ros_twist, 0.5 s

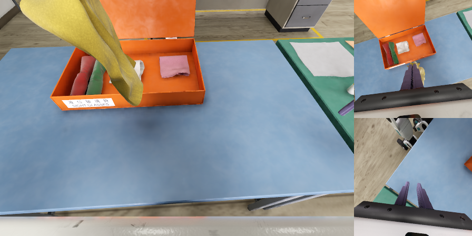R 334 -359 196, 0 0 -100, 84 55 0, 27. L 422 133 406, 42 -5 -91, -11 -99 0, 3. Base. Head 0 55. Camera 142 -1 461, 57 0 -82, 0 -100 0

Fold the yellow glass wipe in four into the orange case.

right_twist: {linear: {x: 0.002, y: 0.001, z: -0.001}, angular: {x: 0.00, y: 0.00, z: 0.00}}
right_gripper: {position: 0.027}
left_twist: {linear: {x: -0.002, y: 0.002, z: 0.000}, angular: {x: 0.00, y: 0.00, z: 0.00}}
left_gripper: {position: 0.000}
cmd_vel: {linear: {x: 0.000, y: 0.000}, angular: {z: 0.488}}
head: {pan: 0.00, tilt: 0.00}
